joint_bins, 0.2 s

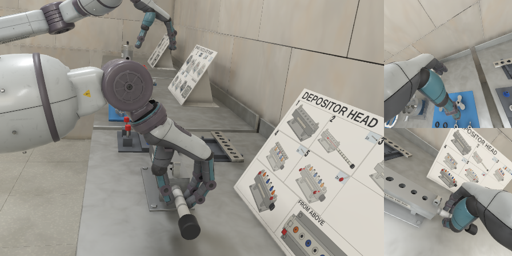R joints -40 74 88 95 82 -64 11, 546 -813 68, 1 2 -100, 94 -35 1, 18, tips 21 36 152, 33 75 155, 9 75 154. L joints 140 12 -73 82 -114 98 -115, 820 -127 298, 0 0 -100, -100 0 0, 119, tips 21 13 152, 30 -130 154, 6 -130 154. Torso joints 279. Camera 207 -1337 399, 53 80 -29, 84 -53 9

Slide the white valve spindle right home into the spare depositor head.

133 128 125 112 146 129 113 50 128 125 129 127 132 129 128 133 128 128 128 128 128 128 128 128 255 128 128 128 128 128 128 128 128 128 128
